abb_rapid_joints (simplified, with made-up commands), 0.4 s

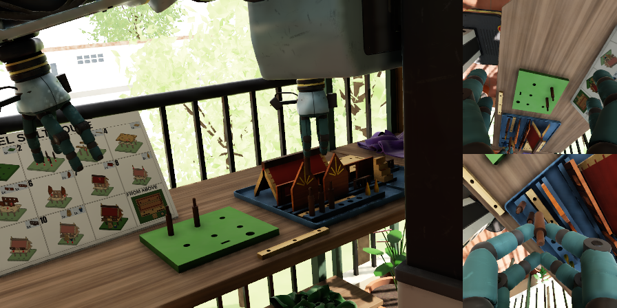R joints 31 71 -58 137 60 -86 109, 306 -231 159, 0 0 -100, 68 -74 0, 7, tips 19 -11 130, 19 12 131, -19 6 128, -19 -5 128. L joints 47 71 -47 115 88 -88 -137, 423 276 258, 2 -21 -98, 100 7 0, 112, tips 19 66 131, 19 -66 131, -19 -66 131, -19 66 131. Torso joints 799. Base. Camera -298 556 398, 73 -65 -23, -68 -73 -11
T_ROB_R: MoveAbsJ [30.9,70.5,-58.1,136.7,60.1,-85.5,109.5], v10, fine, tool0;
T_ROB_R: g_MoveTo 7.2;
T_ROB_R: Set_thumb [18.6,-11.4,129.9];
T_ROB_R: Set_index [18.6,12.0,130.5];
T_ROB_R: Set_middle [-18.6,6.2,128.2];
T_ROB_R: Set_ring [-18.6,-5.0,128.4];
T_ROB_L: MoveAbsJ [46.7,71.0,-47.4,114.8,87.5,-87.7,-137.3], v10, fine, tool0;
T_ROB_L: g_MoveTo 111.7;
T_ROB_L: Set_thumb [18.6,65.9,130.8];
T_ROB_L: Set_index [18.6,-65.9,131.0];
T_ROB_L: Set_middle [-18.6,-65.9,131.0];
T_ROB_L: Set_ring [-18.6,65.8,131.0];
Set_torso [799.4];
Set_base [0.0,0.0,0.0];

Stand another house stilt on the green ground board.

T_ROB_R: MoveAbsJ [42.4,37.8,-63.9,111.4,53.8,-96.2,109.9], v400, fine, tool0;
T_ROB_R: g_MoveTo 0.0;
T_ROB_R: Set_thumb [18.6,-0.9,125.0];
T_ROB_R: Set_index [18.6,-7.1,121.6];
T_ROB_R: Set_middle [-18.6,-5.6,122.3];
T_ROB_R: Set_ring [-18.6,6.5,122.2];
T_ROB_L: MoveAbsJ [46.6,71.2,-47.3,115.0,87.6,-87.6,-137.3], v10, fine, tool0;
T_ROB_L: g_MoveTo 111.1;
T_ROB_L: Set_index [18.6,-66.2,131.1];
T_ROB_L: Set_middle [-18.6,-66.2,131.1];
T_ROB_L: Set_ring [-18.6,66.4,130.9];
Set_base [-0.1,0.1,0.0];
